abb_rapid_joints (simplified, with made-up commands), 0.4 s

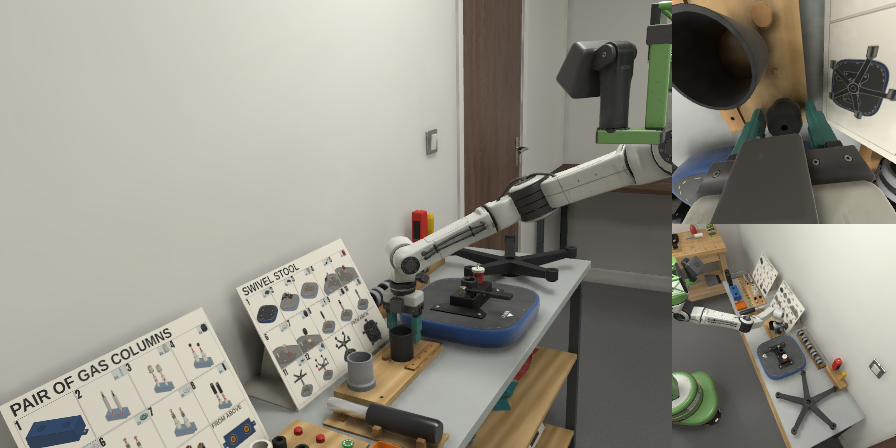R joints 27 67 -104 60 77 -67 -50, 945 -15 35, 0 0 -100, 100 -2 0, 58. Torso joints 507. Base. Camera 291 1295 729, 52 -81 -25, -85 -53 -6
MoveAbsJ [27.1,67.3,-104.3,59.8,76.5,-67.0,-50.5], v10, fine, tool0;
g_MoveTo 57.8;
Set_torso [507.5];
Set_base [0.0,0.0,0.0];

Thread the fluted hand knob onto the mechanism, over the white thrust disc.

MoveAbsJ [27.1,67.4,-104.3,59.9,76.6,-67.1,-50.4], v10, fine, tool0;
g_MoveTo 17.8;
Set_base [0.0,0.1,0.0];
